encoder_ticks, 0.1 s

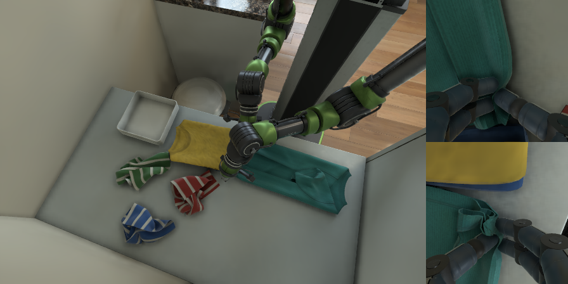R joints -2 -29 134 16 -61 159, 360 -181 18, 10 4 -99, -93 -36 -11, 0, tips 0 -7 145, 12 7 147, -12 7 147. L joints -44 26 78 -15 -75 -151, 503 -167 16, -13 4 -99, 95 -27 -14, 0, tips 0 6 142, 12 -7 144, -12 -8 145. Torso joints 603. Base. Camera 709 -109 831, -32 -20 -93, -43 90 -5
2025,1716,3576,2226,1350,3853,0,0,-7,145,12,7,147,-12,7,147,1542,2339,2936,1874,1193,327,0,0,6,142,12,-7,144,-12,-8,145,603,0,0,2048

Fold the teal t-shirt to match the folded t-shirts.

2026,1718,3574,2226,1347,3852,0,0,22,126,12,-17,133,-12,-18,133,1542,2338,2936,1874,1193,326,0,0,-14,129,12,10,135,-12,9,136,603,0,0,2048
